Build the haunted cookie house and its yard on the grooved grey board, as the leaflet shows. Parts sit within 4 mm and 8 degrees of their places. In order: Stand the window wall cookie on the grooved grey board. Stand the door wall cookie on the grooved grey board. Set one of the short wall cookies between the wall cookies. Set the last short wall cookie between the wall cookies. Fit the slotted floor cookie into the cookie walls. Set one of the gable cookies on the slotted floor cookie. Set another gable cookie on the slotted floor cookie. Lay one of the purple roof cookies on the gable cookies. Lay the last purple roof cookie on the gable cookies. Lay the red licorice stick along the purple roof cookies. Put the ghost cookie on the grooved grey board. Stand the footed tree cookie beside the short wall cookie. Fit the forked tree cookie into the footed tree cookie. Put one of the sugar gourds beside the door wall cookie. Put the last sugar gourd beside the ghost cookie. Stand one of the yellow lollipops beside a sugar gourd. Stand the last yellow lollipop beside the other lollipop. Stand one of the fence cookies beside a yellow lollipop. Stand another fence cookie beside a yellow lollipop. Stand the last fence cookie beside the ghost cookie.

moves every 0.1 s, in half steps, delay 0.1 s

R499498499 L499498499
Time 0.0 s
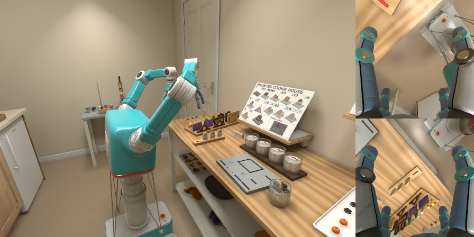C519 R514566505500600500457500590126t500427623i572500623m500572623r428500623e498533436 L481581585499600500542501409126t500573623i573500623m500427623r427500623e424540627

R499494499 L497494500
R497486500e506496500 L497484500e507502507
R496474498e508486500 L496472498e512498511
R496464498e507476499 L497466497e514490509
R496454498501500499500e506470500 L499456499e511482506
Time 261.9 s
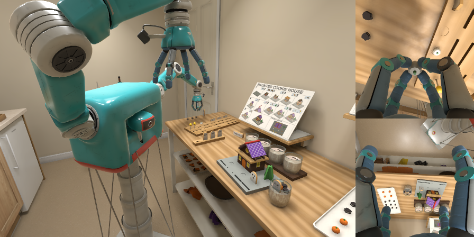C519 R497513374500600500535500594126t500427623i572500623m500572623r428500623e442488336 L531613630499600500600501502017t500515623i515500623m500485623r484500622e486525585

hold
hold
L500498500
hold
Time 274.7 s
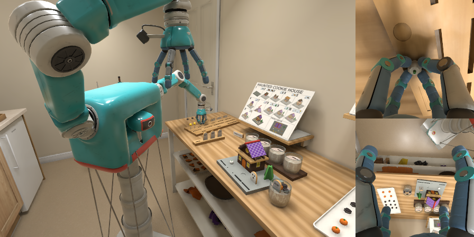C519 R497513375500600500535500594126t500427623i572500623m500572623r428500623e442488336 L538638616499600500587501451017t500516623i516500623m500485623r485500623e491539586

Lt500495498m500509496r506500497
hold
L500498500
L500488500i492500496r505500498
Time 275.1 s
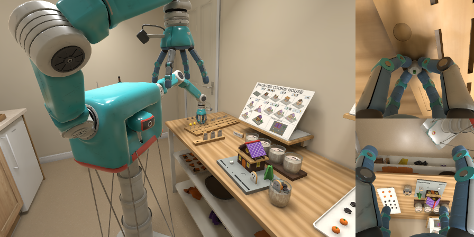C519 R497513375500600500535500594126t500427623i572500623m500572623r428500623e442488336 L538638616499600500587501451017t500516623i516500623m500485623r485500622e491539586

L500478500
L499470501
L497466500
L497448500
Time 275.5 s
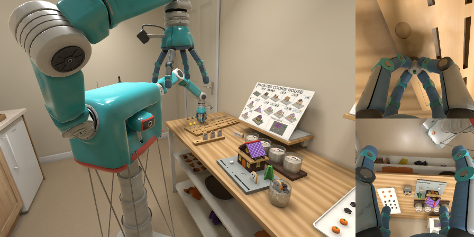C519 R497513375500600500535500594126t500427623i572500623m500572623r428500623e442488336 L538633616499600500587501451017t500516623i515500623m500485623r485500623e490535586

L499426501
L499404499
L499396490500502500500
L505406466500508500500e474436486
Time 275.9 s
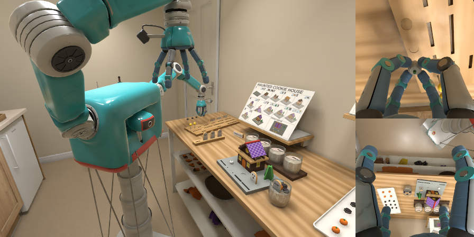C519 R497513375500600500535500594126t500427623i572500623m500572623r428500623e442488336 L538615615499600500587501450017t500516623i515500623m500485623r485500623e486522584

L509428435501514499500e471444486
L513458410501518499500
L514482396501520499500
L516496392501522499500m499509496
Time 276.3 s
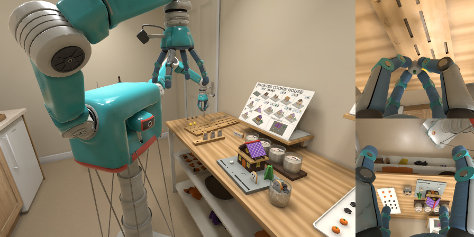C519 R497513375500600500535500594126t500427623i572500623m500572623r428500623e442488336 L541605597500600501580501440017t500516623i515500623m500485623r485500623e482512581

L514498390503522497500m499509496
L514498390503522497500m499509496
L514498390501522499500m499509496
L516498392501524499500m498509496
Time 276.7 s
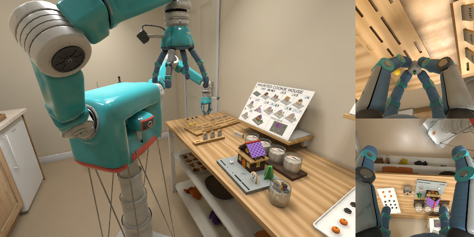C519 R497513375500600500535500594126t500427623i572500623m500572623r428500623e442488336 L544605574502600503569501427017t500516623i515500623m500485623r485500623e483512580

L514498393503522497500m498509496
L514498393503522497500m498509496
L514498393501522499500m498509496
L516496392501522499500m498509496
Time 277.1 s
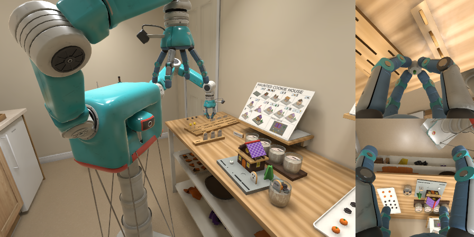C519 R497513375500600500535500594126t500427623i572500623m500572623r428500623e442488336 L548605551504600505555502417017t500516623i515500623m500485623r485500623e489522583

L516498392501522499500m498509496
L514498390503522497500m498509496
L514498390504522499500m498509496e577586466
Re501506501 L514496393504522499500m498509496e578576452
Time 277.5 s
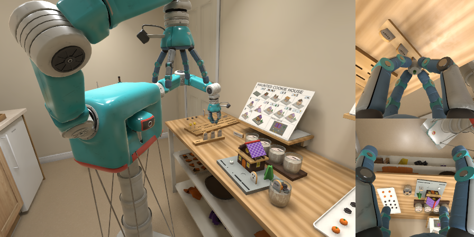C519 R497513375500600500535500594126t500427623i572500623m500572623r428500623e442489336 L552605527506600507541504409017t500516623i515500623m500485623r485500623e504542579

L514496393503522500500m498509496
L513498392503522500500m498509496
L513500392504522499500m498509496
L516498392504522499500m498509496
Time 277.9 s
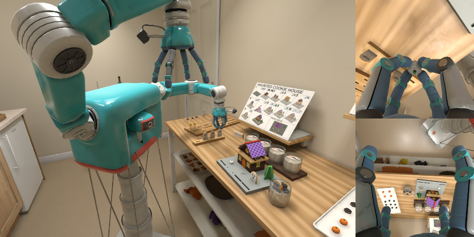C519 R497513375500600500535500594126t500427623i572500623m500572623r428500623e442489336 L555605504508599509525507403017t500516623i515500623m500485623r485500623e520555564

L514498390503522500500m498510496
L514498390503522500500m498510496e555510402
L513496392504522499500m498509496e548494401
L514496390504524499500m498509496e541494396
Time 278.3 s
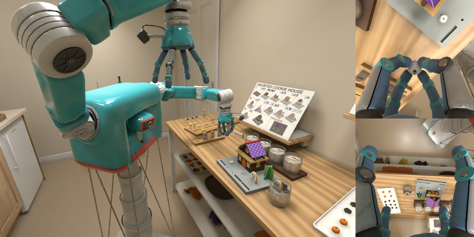C519 R497513375500600500534500594126t500427623i572500623m500572623r428500623e442488336 L559605480510599511508510401017t500516623i515500623m500485624r485500623e532558543

L513498392504524499500m498509496e534490397
L513498392504522499500m498509496e527480398
L513496392503522500500m498509496
L514500393503522500500m498509496
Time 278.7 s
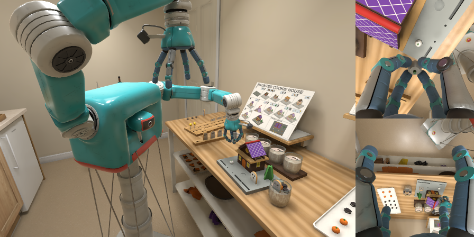C519 R497513375500600500535500594126t500427623i572500623m500572623r428500623e442488336 L562605456511599512492513401017t500516623i515500623m500485624r485500623e538555520

L514510396504522499500m498509496
L510540416504518499500m498509496
L506570441503512500500m498509496
L503590470500506500500m498509496
